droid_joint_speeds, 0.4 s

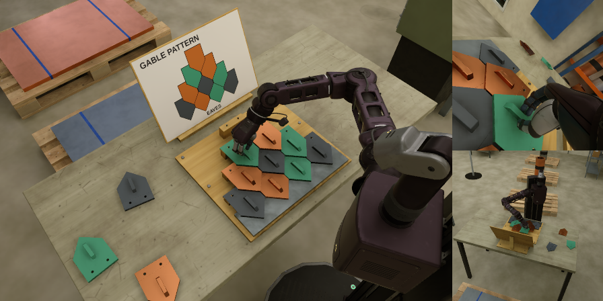R joints 56 75 -64 106 103 -54 -42, 446 -265 68, 4 0 -100, 47 88 2, 13, tips 13 26 104, 20 53 105, 6 52 105, -9 36 47, -18 36 43. Torso joints 627. Base. Camera 234 417 1055, 22 -54 -81, -94 -35 -2

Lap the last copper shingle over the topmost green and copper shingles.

[0.04, 0.01, 0.03, 0.03, 0.01, -0.06, 0.04, 0.80, 0.000, -0.005, 0.000, 0.000, 0.000, 0.000, 0.000, 0.007, 0.001, 0.000, -0.007, 0.016, -0.001, -0.002, 0.007, 0.000, 0.000, 0.000, 0.000]
